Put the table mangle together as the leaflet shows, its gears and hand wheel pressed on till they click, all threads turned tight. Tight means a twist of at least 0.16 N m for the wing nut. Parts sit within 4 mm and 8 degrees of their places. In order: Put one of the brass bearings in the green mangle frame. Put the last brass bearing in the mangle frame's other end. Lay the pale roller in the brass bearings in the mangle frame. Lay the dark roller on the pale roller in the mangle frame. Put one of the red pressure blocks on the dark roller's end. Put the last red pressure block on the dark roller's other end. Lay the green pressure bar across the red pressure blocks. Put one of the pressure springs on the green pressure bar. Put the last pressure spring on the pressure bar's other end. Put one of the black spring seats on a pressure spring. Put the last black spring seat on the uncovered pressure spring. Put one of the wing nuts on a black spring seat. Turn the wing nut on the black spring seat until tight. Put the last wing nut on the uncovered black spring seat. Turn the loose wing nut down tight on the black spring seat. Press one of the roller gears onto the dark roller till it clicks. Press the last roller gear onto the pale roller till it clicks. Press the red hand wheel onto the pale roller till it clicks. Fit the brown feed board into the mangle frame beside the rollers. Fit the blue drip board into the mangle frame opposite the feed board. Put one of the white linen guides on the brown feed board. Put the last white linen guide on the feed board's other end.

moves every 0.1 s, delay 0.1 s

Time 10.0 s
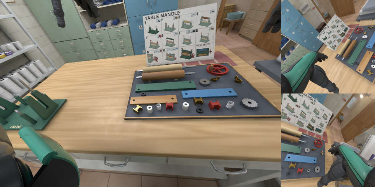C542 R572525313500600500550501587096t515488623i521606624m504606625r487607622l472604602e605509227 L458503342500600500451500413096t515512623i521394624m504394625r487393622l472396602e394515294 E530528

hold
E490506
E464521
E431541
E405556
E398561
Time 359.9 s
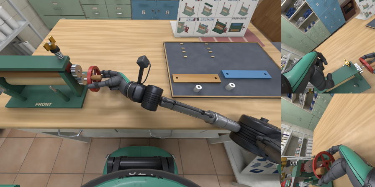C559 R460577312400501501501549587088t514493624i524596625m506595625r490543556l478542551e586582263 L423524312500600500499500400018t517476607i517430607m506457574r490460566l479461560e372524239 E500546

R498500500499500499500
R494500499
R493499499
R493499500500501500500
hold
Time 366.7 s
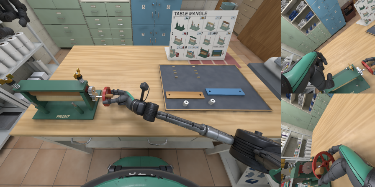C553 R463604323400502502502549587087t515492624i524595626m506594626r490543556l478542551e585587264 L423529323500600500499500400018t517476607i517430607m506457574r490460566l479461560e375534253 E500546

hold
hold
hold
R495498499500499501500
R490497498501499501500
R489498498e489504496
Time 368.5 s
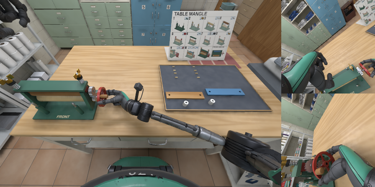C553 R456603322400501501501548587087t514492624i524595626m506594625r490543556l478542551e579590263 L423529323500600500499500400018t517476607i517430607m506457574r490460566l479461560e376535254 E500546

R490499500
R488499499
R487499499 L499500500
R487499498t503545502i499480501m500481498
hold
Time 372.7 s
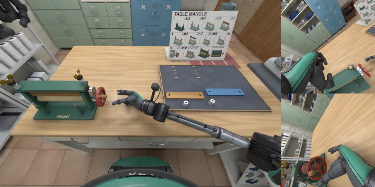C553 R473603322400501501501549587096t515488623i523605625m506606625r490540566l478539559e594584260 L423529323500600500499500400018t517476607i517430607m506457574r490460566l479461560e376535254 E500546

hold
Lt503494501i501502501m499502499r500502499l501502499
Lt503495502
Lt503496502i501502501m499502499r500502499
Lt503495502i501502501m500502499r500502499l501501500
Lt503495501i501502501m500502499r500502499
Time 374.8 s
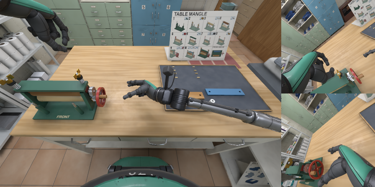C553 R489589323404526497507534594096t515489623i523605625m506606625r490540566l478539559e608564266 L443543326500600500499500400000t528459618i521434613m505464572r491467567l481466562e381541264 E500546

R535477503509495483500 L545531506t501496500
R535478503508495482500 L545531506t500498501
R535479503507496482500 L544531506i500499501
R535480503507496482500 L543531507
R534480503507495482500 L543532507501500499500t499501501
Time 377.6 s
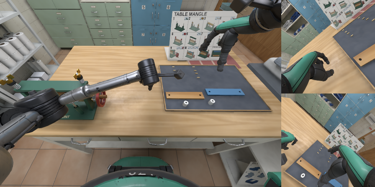C553 R562552329500600500492500600096t515489623i523605625m506606625r490540566l478539559e625525250 L511600335501600502499502400002t521462624i520425621m505464572r491467567l481467562e428568290 E500546

Li500499501
L500500500i500499501
Li500498501
Li500498501 B500498500
Lt500499500i500498501 B499491500
Li500498501 B497481500
Li500498501 B496471500
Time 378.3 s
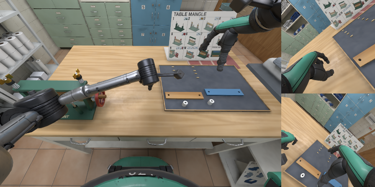C553 R562552329501600500492500600096t515489623i523605625m506606625r490540566l478539559e626525250 L511600335502600502499502400004t521461624i520421623m505464572r491467567l481467562e428568290 E500546

Li500498500 B495463500
Li500497500 B494456499
B493452499
B493450500
B493450500
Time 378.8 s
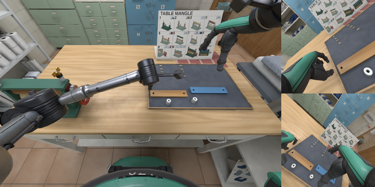C553 R562552329500600500492500600096t515489623i523605625m506606625r490540566l478539559e623525250 L511600335501600502499502400005t521461624i520417623m505464572r491467567l481467562e425568290 E500546

Li500500501 B493451499
R500500500 B494455499
Li500499501 B495461500
Li500498500 B496470500
B497479500
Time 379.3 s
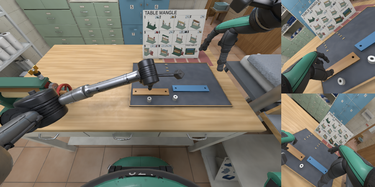C553 R562552329500600500492500600096t515489623i523605625m506606625r490540566l478539559e623525250 L510600335501600502499502400006t521461624i520416625m505464572r491467567l481467562e425568290 E500546

Li500498500 B498490500
hold
hold
hold
hold
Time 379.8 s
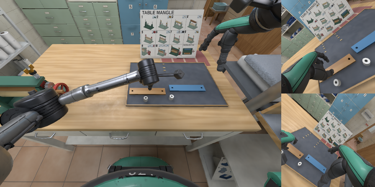C553 R562552329500600500492500600096t515489623i523605625m506606625r490540566l478539559e626525250 L511600336501600502499502400007t521461624i520414625m505464572r491467567l481467562e428568290 E500546

hold
hold
hold
Lt499500500i501499501
Lt499500500i500502501
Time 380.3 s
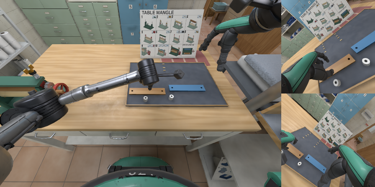C553 R562552329500600500492500600096t515489623i523605625m506606625r490540566l478539559e625525250 L511600335501600502499502400007t521461624i520414625m505464572r491467567l481467562e428568290 E500546

Lt500499500i500499500
Lt501500500i500497500
hold
Li500498500
Li500499500
Li500499500
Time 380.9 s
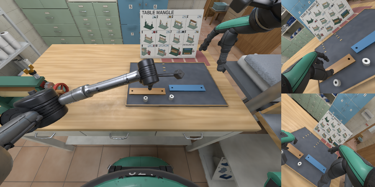C553 R562552329500600500492500600096t515489623i523605625m506606625r490540566l478539559e625525250 L511600335501600502499502400008t522461624i521411625m505464572r491467567l481467562e428568290 E500546

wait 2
L497511500500501501500t500501500i500498500
L495522501501501502500
L495527501501500502500
L498524501i500498500
L500522500
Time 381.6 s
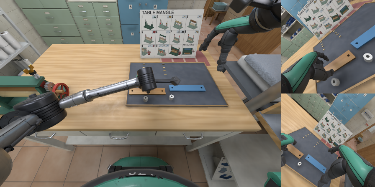C553 R562552329500600500492500600096t515489623i523605625m506606625r490540566l478539559e625525250 L509608336499600503498503400010t522461624i521409625m505464572r491467567l481467562e427570288 E500546

L500518500
L500511499i500499500
hold
Li500504501
L500500500t500496499
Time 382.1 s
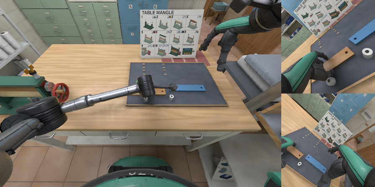C553 R562552329500600500492500600096t515489623i523605625m506606625r490540566l478539559e625525250 L509615336499600503498503400013t522462625i521405625m505464572r491467567l481467562e426573286 E500546

Lt500494498
L500500500i500504501
L500500499t501494498
L500500498t501493497
L501500497500500501500i499504501
Lt501493497i499504501
Lt501493497i499504501
hold
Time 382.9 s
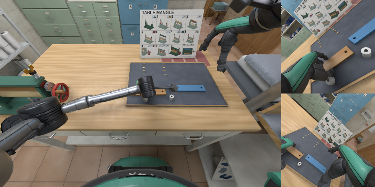C553 R562552329500600500492500600096t515489623i523605625m506606625r490540566l478539559e625525250 L509615335498600503498503400010t522459623i520403626m505464572r491467567l481467562e427573286 E500546

hold
hold
hold
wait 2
Lt499503502i501506501
Lt498504502i501507501
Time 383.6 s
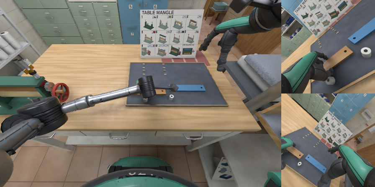C553 R562552329500600500492500600096t515489623i523605625m506606625r490540566l478539559e625525250 L509615335498600503498503400009t522457622i520402626m505464572r491467567l481467562e427573286 E500546

Lt499504502
Lt501500501
Lt501497500i501505501
Lt501494498
Lt501497499
Lt501499499i500506500
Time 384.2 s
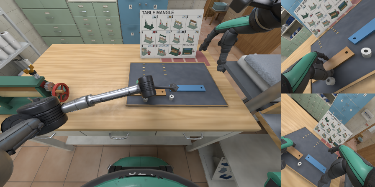C553 R562552329500600500492500600096t515489623i523605625m506606625r490540566l478539559e625525250 L509615335498600503498503400011t522462625i522406626m505464572r491467567l481467562e427573286 E500546

Lt501500499
Lt501501499
Lt501499499
Lt502495498i501505501
Lt502490497
L501498500
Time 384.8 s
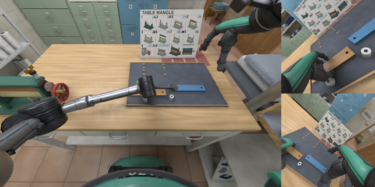C553 R562552329500600500492500600096t515489623i523605625m506606625r490540566l478539559e625525250 L509615335498600503498503400013t523464624i522408626m505464572r491467567l481467562e427573286 E500546

L500488500e499494504
L500476500e499490507
L498463499t496497500e499487508
L494456498t494495500e497486508
L480457498t495492499e484486504
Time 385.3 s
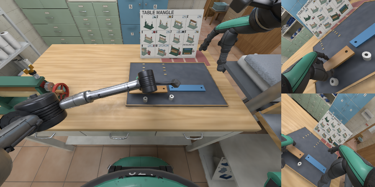C553 R562552329500600500492500600096t515489623i523605625m506606625r490540566l478539559e625525250 L509606335498600503498503400011t523461624i523406626m505464572r491467567l481467562e427569288 E500546

L465464497500500500500t499489497e470487497
L455469496501500500500t502491497e461488490
L451471496t501495498e458487486
L451472495501500500500e457486482
L451472496501500500500e458484479
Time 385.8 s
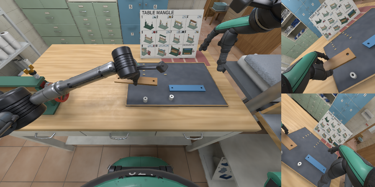C553 R562552329500600500492500600096t515489623i523605625m506606625r490540566l478539559e625525250 L491587333499600504498504400011t519460625i523406626m505464572r491467567l481467562e412562286 E500546

L451472496501501500500e459482476
L451473496e460481473
L451473495501500500500e463478470
L451473495
L450475494501500500500
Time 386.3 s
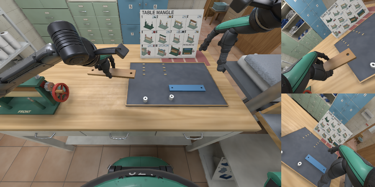C553 R562552329500600500492500600096t515489623i523605625m506606625r490540566l478539559e625525250 L466573332500600507498507400011t518461625i523407626m505464572r491467567l481467562e390553273 E500546

L449477494501500500500
L448480493501500500500
L448484492501500500500
L447488489502500500500
L447492487
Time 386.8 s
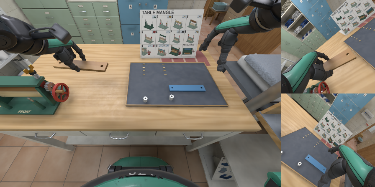C553 R562552329500600500492500600096t515489623i523605625m506606625r490540566l478539559e625525250 L439561329500600509498509400011t518461625i523407626m505464572r491467567l481467562e374536247 E500546

L447495484501501500500e504444430
L447497483501500500500e512456436
L446498482502500499500e517468442
L447499482
L447498481501500499500
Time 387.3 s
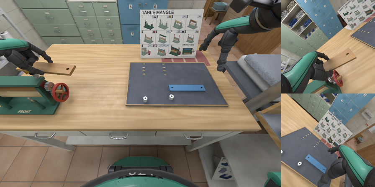C553 R562552329500600500492500600096t515489623i523605625m506606625r490540566l478539559e625525250 L411559321500599512497512401011t518461625i523407626m505464572r491467567l481467562e376511213 E500546

L448499480501500500500
L448499480502500500500
L449500480
L448500481501501500500
L449499481501501500500
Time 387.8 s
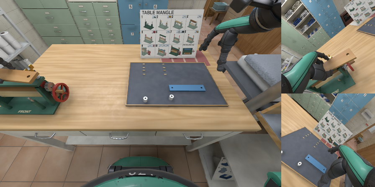C553 R562552329500600500492500600096t515489623i523605625m506606625r490540566l478539559e625525250 L383558311501599515497515401011t518461625i523407626m505464572r491467567l481467562e383509196 E500546

L452499482
L457499483501500500500
L467499487
L477499492
L489500496500500501500
